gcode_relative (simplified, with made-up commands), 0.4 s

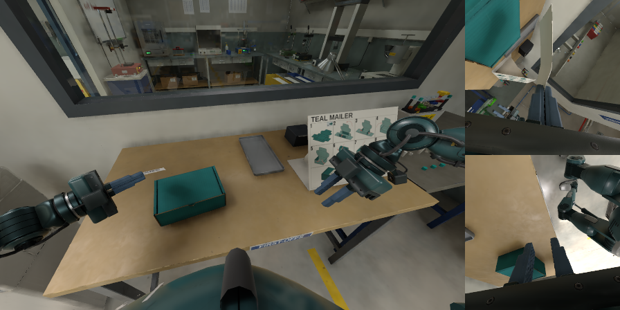R 361 -229 185, -7 47 -88, -99 -15 0, 26. L 391 263 211, 72 -69 -9, 38 28 88, 0. Base. Head 2 40. Camera 114 2 527, 77 2 -64, 3 -100 0

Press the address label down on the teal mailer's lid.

M100 (base) -6.0 62.3 5.9
